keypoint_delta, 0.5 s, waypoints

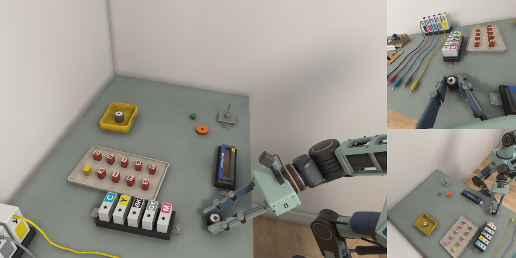R 106 537 344, -80 57 -19, -23 0 97, 29. Base. Camera 1364, 6 63 77, 99 -10 0

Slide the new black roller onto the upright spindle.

R511430539487500548504500492 B500500500
